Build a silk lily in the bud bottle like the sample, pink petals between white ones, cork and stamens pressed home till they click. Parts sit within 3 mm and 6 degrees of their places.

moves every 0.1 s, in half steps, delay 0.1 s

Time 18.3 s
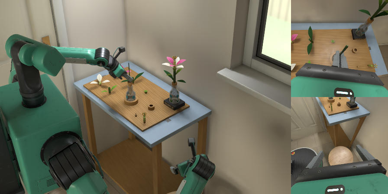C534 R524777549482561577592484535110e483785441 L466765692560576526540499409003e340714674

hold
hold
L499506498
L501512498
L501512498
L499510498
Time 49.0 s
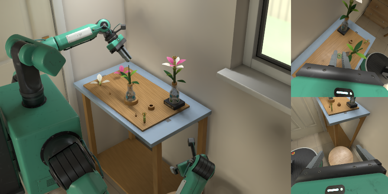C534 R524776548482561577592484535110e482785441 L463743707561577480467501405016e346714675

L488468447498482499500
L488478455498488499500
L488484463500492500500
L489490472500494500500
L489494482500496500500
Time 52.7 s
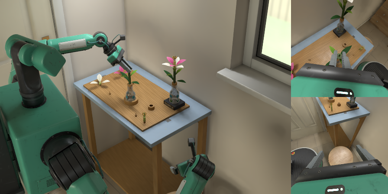C534 R524776548482561577592484535110e483785441 L466750690565575488481501402021e340713674

hold
hold
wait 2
L490484499
L477472502
L462468508500496500500
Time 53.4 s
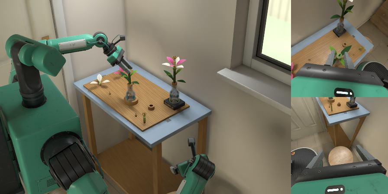C534 R525777549482561577592484535110e483785441 L464748691565575488481501402031e338712673

L449472517500490500511
L435492531500482500500
L423516542500472500500
L422530546498468499500
L426534547498466499500
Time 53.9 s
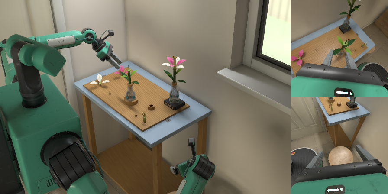C534 R524776549482561577592484535110e483785441 L448748699566575499498501400042e323704667

L430536547499464502500
L433538543499464502500
L436538542500464500500
L435538544500464500500
L435542546500464500500e479488486
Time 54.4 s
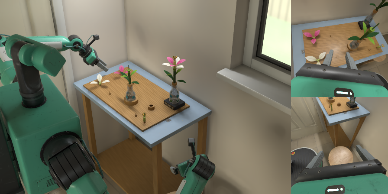C534 R524776549482561577592484535110e483785441 L428760713562576522534499406042e313697661

L435546546500466500500
L440546543500468500500
L447548539499472502500
L460544532501478502500
L472538523502484501500
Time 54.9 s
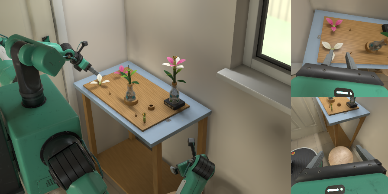C534 R524776549482561577592484535110e483785441 L414772724554576537557499418042e310695659

L487528515500490500500
L498520506
L502510501
L501502498
hold
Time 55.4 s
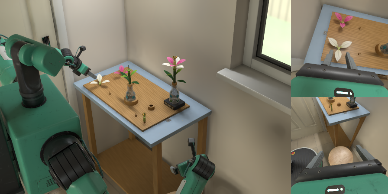C534 R524776549482561577592484535110e483785441 L412778727551576540562499422042e312697661

hold
hold
L504510501
L507526504502500501500
L509536507
L510536507
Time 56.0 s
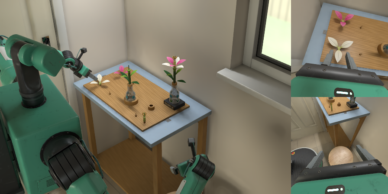C534 R524777549482561577592484535110e483785441 L414785729551576540562499422042e315699662

L509528507
L505520504
L502508499
hold
L499498498
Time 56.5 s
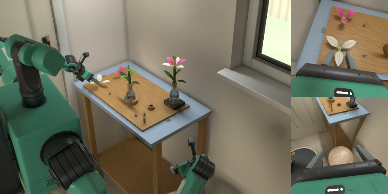C534 R524776549482561577592484535110e483785441 L415789730551576540562499422042e317702664

L499498498499500502500
L499498498499500502483
hold
hold
hold
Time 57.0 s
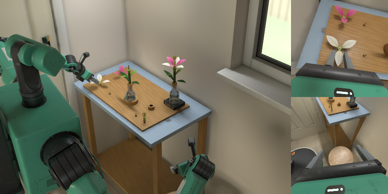C534 R524776549482561577592484535110e483785441 L415789730551576540562500422027e317702664

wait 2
L501482498
L501466498
L502448494500502500500
L503430490501506498500
L511414482500512500500
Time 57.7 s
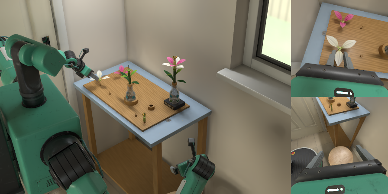C534 R524776549482561577592484535110e483785441 L415776729552576539560500420027e314699662

L520404473500518500500
L529404463500522500500
L536406454500522500500
L543412446500524500500e496510499
L548418441501526498500e503512503
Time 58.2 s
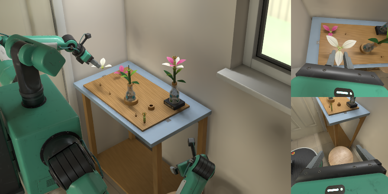C534 R524776549482561577592484535110e483785441 L425752717559576527542500409027e311696659

L552424436501526498500e514512510
L553432432500524500500
L552440436500520500500
L549452439500518500500
L545462444500516500500
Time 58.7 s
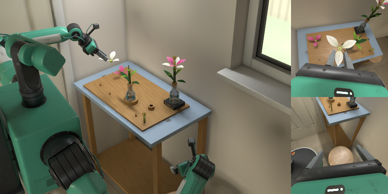C534 R524777549482561577592484535110e483784441 L438737702563576516524500403027e315699663

L540470449500512500500
L531480459500508500500
L527486464501508498500
L520492474501506498500
L512496481
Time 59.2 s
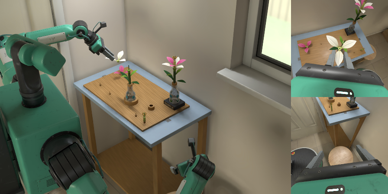C534 R524776549482561577592484535110e483784441 L446732692564576511516500401027e321702666

L505496489
hold
L499498498
hold
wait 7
L516498496
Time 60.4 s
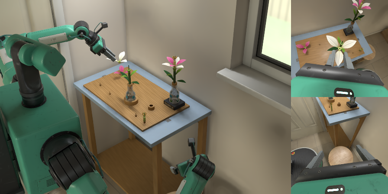C534 R524777549482561577592484535110e482784441 L447732691564576511516500401027e321702666

L531498494500502500500
L541502493
L541504495
L533504495501500498500
L520504495
